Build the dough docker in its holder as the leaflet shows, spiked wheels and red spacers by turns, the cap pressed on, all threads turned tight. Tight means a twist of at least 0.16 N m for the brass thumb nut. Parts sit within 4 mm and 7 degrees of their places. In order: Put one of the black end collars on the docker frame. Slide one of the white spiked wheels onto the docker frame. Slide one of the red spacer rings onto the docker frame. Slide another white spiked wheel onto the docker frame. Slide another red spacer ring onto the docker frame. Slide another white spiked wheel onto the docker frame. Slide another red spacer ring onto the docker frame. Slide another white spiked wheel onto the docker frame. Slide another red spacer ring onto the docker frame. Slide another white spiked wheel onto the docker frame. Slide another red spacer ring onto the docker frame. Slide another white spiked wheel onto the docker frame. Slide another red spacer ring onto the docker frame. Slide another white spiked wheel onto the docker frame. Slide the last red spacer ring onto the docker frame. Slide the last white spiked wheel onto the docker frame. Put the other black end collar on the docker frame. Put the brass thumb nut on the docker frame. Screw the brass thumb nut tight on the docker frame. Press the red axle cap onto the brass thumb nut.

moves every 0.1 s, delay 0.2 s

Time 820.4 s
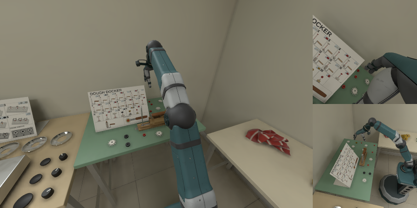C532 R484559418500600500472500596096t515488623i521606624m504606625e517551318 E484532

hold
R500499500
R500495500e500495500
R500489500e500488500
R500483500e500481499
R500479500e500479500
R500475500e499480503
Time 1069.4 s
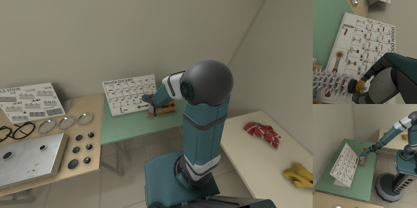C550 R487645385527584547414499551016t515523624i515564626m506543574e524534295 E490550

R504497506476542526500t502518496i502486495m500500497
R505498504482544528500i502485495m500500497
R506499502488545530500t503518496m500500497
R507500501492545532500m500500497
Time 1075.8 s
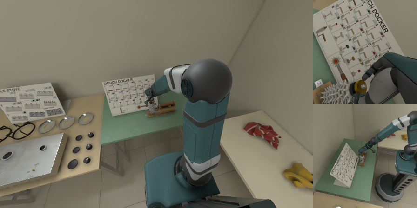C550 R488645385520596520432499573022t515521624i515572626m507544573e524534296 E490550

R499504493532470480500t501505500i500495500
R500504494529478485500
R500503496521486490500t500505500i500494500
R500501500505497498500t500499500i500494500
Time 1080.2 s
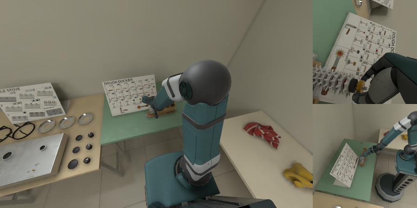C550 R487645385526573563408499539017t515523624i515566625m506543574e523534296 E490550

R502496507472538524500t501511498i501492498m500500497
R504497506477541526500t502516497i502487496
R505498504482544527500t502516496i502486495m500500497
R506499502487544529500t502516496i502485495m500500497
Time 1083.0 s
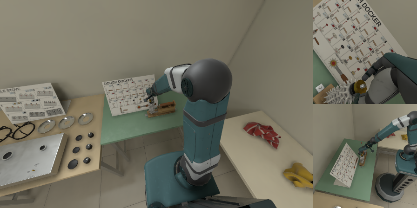C550 R488645386514598511442499582021t515521624i515571625m506544570e524534297 E490550

R498504492531464477500m500500502
R499504493533470480500t500505500i500496500
R500504494529479485500t500505500
R500503496522487491500t501500500i500496500
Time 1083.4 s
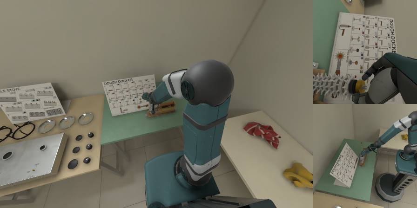C550 R487645385526575560409499541020t515522624i515571625m506543574e523534295 E490550

R500501500505497498500t500499500i500496500
R500498503488507505500i500496500
R500496505474517512500i500496500
R500495506468525517500t500501500i499500500
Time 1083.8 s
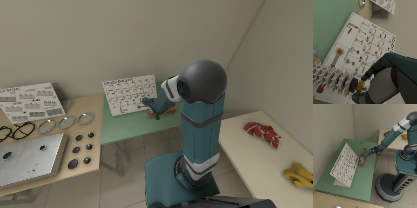C550 R487646384525564572406500533017t515523625i515567625m506544574e522535297 E490550

R501496507467533522500t501508499i501495499m500500499
R502497507471539524500t501514497i502489497m500500497
R504498506476543527500t501517496i502486496
R505498505481545528500t502516496m500500497
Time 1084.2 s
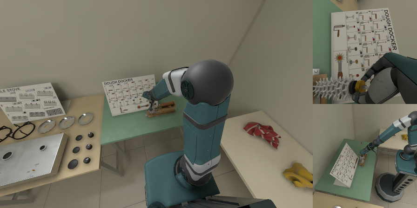C550 R487645385521595521431499572014t514524624i516564625m506544573e524534296 E490550

R506499503487545530500t503517496i501485495m500500497
R507500501492545532500t504516496i502485495m500500497
R507501499498543534500m500500497
R507502497503540537500m500500497
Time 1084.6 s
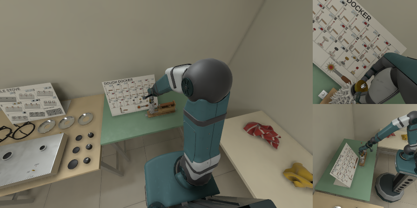C550 R488645386489599498480499598013t513525624i515564625m507544569e525534298 E490550

R506503496508535538500
R506504495511529538500i502486496m500500497
R505504496512521532500
R504503497511513524500
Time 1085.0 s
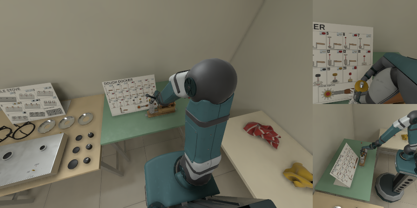C550 R488645385440576525539500592013t513526624i515564625m507544565e526534298 E490550

R502502498507506513500t505515496i503485495m500501498
hold
hold
hold
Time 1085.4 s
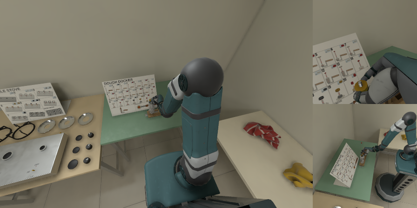C550 R489646385429558540549500587013t514526624i516564625m507545563e524537304 E490550

R499498501497496492500t503511498i501488497
R498497502492492483500t501504499i500496499
R496496503489484473500t499499500i500501500
R495495504488477466500t500497500i501503500
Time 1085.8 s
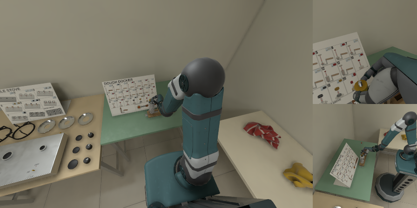C550 R489646385434568533545499590014t515526624i515565625m507545563e525535301 E490550

R494496504490469462500t500496500i501504500
R494496503494463462500
R494497502500458464500i500503500m500500501
R493498500505456466500i499502500m500499505
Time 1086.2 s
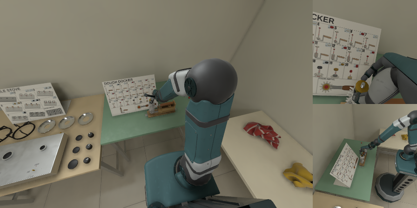C550 R488645386464593506511498599019t515522624i516569625m507545563e526534297 E490550

R494500498510455468500m500499506
R494501496515455470500i499501500m500500506
R495501494521456472500m499500506
R496502493526459474500m499500505
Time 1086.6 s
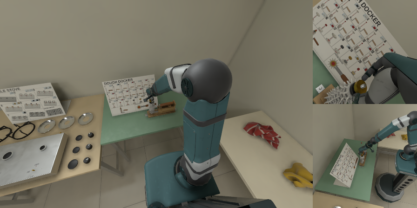C550 R488645386514598511443499582021t515521624i515571625m507544569e524534297 E490550

R498504492531463476500m500499503
R499505492534470480500t500505500i500495500m500500502
R500504494531478485500
R501503496522487490500i500494500
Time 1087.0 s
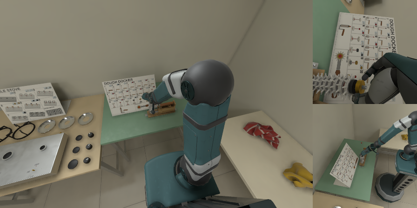C550 R487645385526575560409499541020t515522624i515571626m506543573e523534295 E490550

R500501500505497498500t500498500i500494500
R499498503488507505500i500494500
R500496505474517512500t501505499i501496499
R501496506467525517500t501513498i501493498m500500498
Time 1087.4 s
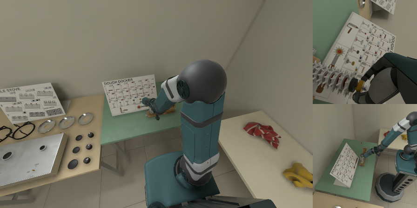C550 R487646384525564573405500532016t515523624i515565626m506543574e522535297 E490550

R502496507467533522500t502519496i502488496m500500497
R502496507470539525500i502486495m500500497
R503497506475543527500t503517496i502484495m500500497
R505499505481545528500i502485495m500500497
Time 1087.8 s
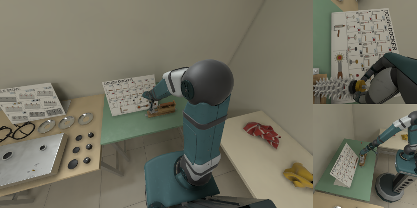C550 R487645385523593528425498566013t514525624i516564626m506544572e524534295 E490550

R506499503487546531500m500500497
R507500501492545532500t504518495m500500497
R507501499498543535500
R507502497503540537500m500500497
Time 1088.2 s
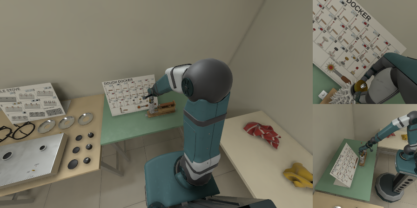C550 R488645386483598499488499599013t514526624i516564625m506544568e525534297 E490550

R507503496508535539500
R506504495512529538500t504516496m500500497
R505504496513520532500
R503503496511513524500
